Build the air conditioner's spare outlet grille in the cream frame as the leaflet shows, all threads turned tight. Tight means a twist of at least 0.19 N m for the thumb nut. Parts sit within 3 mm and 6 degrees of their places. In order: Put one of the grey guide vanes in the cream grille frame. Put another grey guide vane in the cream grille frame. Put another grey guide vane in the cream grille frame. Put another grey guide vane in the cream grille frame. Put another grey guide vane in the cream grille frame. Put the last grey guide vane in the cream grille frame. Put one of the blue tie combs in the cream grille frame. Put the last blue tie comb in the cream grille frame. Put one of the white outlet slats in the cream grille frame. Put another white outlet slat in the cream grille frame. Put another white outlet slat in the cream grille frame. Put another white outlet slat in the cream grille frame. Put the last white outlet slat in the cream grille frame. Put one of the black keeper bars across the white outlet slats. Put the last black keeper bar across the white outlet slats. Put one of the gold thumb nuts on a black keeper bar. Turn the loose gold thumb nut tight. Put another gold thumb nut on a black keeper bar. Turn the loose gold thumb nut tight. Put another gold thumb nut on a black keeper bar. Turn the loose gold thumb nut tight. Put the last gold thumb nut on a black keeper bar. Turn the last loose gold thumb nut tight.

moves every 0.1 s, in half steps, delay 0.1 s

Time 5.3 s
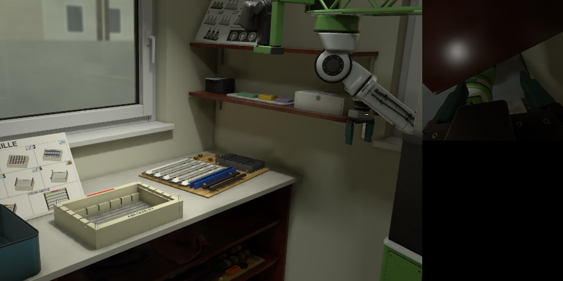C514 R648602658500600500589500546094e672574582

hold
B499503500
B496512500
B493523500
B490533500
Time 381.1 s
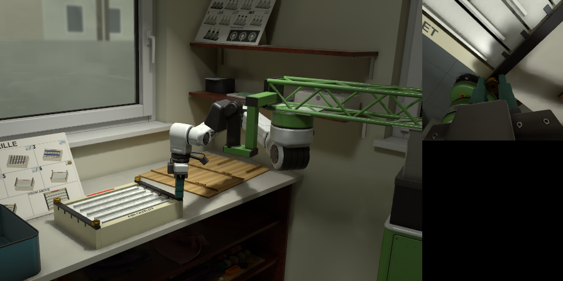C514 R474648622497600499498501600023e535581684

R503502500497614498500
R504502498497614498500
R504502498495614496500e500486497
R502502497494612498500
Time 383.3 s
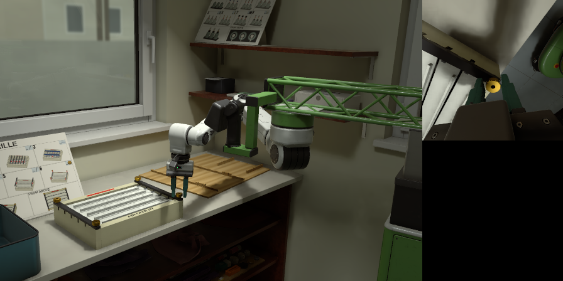C514 R474648622498600499600502495031e535573682

R502502497502418501500
R501502498502392501500e501518506
R500500500502386501500
R500500500502386501500e500512503
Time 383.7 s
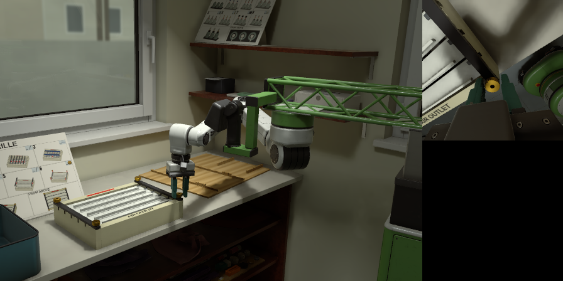C514 R474648622498600499590502543031e535576683

R501500498502386501500
R501500498502386501500
R500500500502386501500e499518504
R500500500502386501500
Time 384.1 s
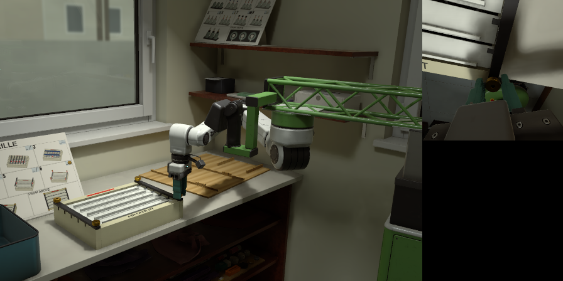C514 R474648622498600499529502596031e535580684

R500498500503386502500e500510503
R500500500503384502500
R500500500502384501500e500512503
R500500500502386501500
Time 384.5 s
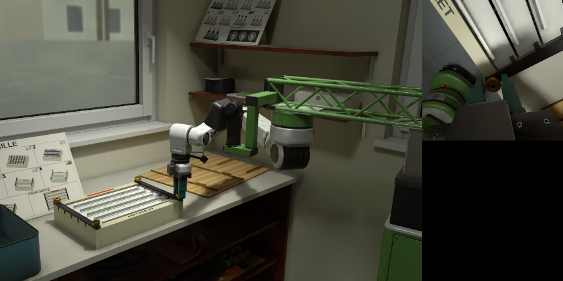C514 R474648622498600499458500591031e535583684

R500498500502386501500e499512502
R500500500502386501500
R501500498502386501500e500508500
R500500500503386502500
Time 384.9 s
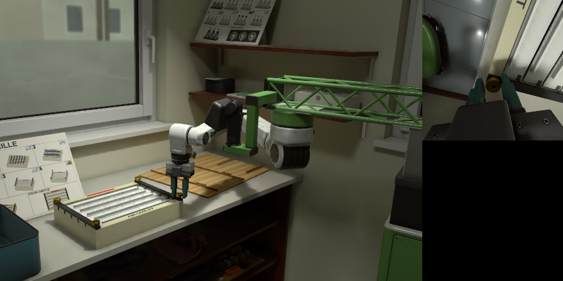C514 R474648622499600498402499520031e535586685

R500498500503384502500
R500498500502384501500e499510502
R500500500502386501500
R500500500500386503500e502508501
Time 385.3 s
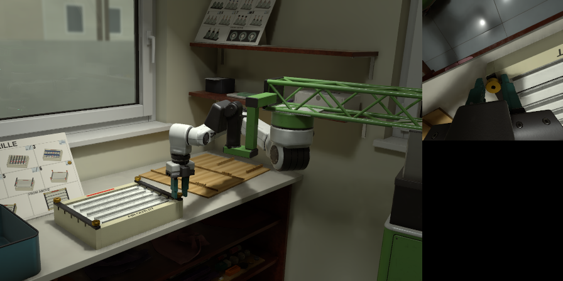C514 R474648622499600499420498440031e534588685

R501500498502386501500
R500498500503386502500
R500500500502384501500e499514502
R500500500502384501500
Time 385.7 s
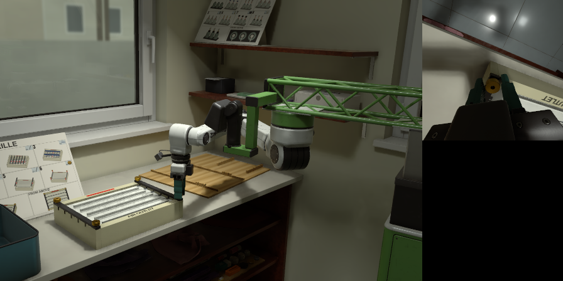C514 R474648622498600499490499401031e534591685

R500500500502388501500
R501500498502424501500e502504501
R500498500502468501500
hold
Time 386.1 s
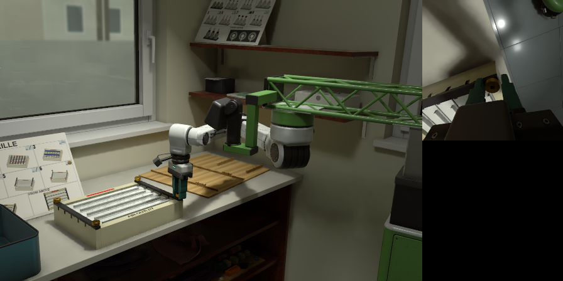C514 R474649622499600499560500420031e534593685

R500498500500500500489
hold
hold
R500500500
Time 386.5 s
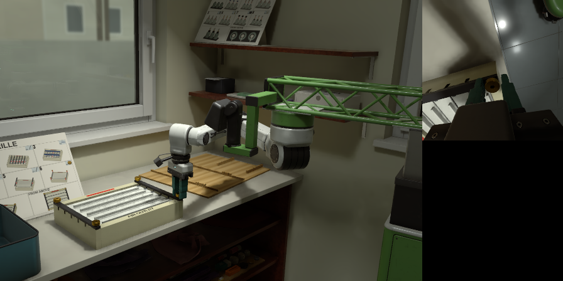C514 R474648622498600499562500421031e534592685

hold
hold
R501500498498502499500
R501500498498536499495
R501500498497582500500
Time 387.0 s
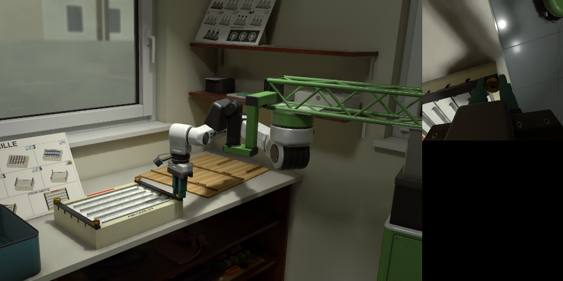C514 R474648622499600499559500420024e534592685

R501500498498608499500e500490500
R501500498497614498500
R501500498497616498500e503484500
R501500498497616498500
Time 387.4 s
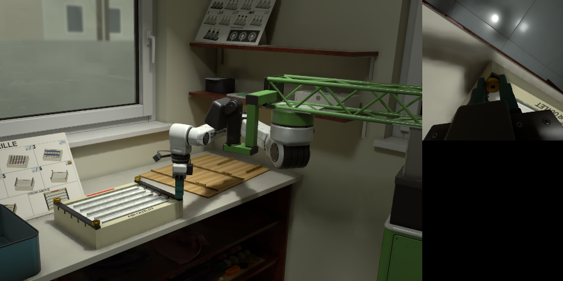C514 R474648622498600499487499401024e534591685

R501500498497614498500
R501500498498614499500e500490500
R501500498498616499500
R501500498497616498500e501482498
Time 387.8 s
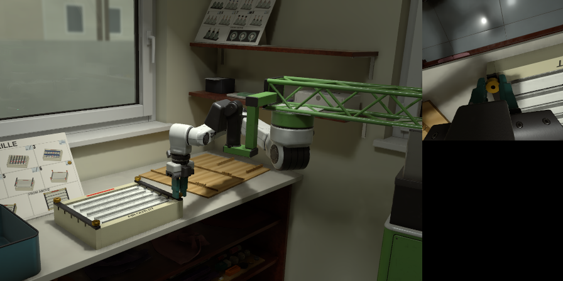C514 R474648622498600499418498443024e534589685

R500500500497614498500
R502500501498614499500
R502500501498614499500
R502500501497616498500e503488500
